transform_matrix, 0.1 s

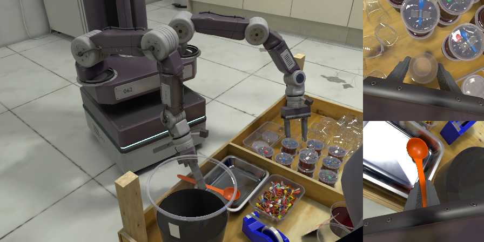R 465 -13 84, 50 10 -86, 77 -51 38, 13. L 458 487 57, 33 -13 -93, -38 -93 0, 61. Camera 1148 -514 903, -71 44 -55, 55 84 -3
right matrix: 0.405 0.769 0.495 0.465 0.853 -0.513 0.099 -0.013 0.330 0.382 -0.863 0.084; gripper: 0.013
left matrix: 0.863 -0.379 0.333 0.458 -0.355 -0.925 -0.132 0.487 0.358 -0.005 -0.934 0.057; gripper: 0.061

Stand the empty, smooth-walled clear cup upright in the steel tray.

right matrix: 0.383 0.777 0.500 0.458 0.860 -0.497 0.113 -0.008 0.336 0.387 -0.859 0.118; gripper: 0.000
left matrix: 0.862 -0.383 0.332 0.458 -0.359 -0.924 -0.134 0.486 0.358 -0.003 -0.934 0.090; gripper: 0.060
